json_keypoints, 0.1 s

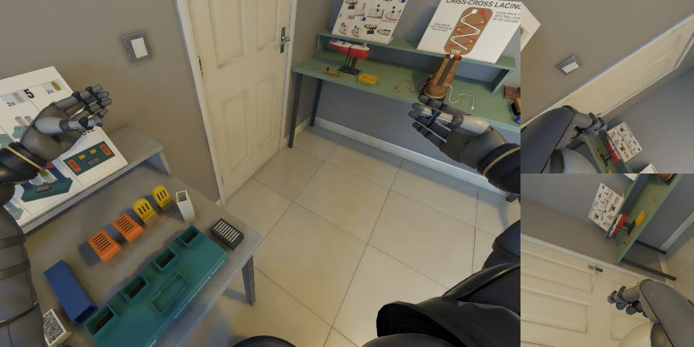R 378 -441 429, 83 52 17, 55 -78 -29, 96, tips 15 -12 123, 21 106 124, 4 106 125, -13 107 122, -28 104 102. L 601 150 421, 7 -98 17, -99 -8 -7, 96, tips 15 12 123, 21 -106 124, 4 -106 125, -13 -107 122, -28 -104 102. Base. Camera 125 -26 640, 65 -23 -73, -33 -94 0
{"right": {"points": [278.3, -504.0, 408.1, 346.2, -395.7, 445.6, 410.3, -486.5, 412.3], "thumb": [14.9, -12.0, 123.1], "index": [21.1, 105.6, 124.2], "middle": [3.9, 106.3, 125.3], "ring": [-12.5, 106.7, 121.6], "little": [-28.2, 104.4, 102.2]}, "left": {"points": [592.3, 267.9, 400.7, 542.8, 145.3, 417.5, 658.2, 154.7, 425.4], "thumb": [15.0, 12.0, 123.1], "index": [21.1, -105.6, 124.2], "middle": [4.0, -106.2, 125.3], "ring": [-12.6, -106.9, 121.5], "little": [-28.1, -104.4, 102.2]}, "base": [0.0, 0.0, 0.000]}

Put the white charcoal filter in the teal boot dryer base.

{"right": {"points": [279.2, -502.9, 407.6, 347.2, -394.6, 445.1, 411.2, -485.4, 411.7]}, "left": {"points": [592.9, 267.8, 400.4, 543.4, 145.2, 417.3, 658.7, 154.6, 425.1]}, "base": [-0.1, 0.0, 0.116]}
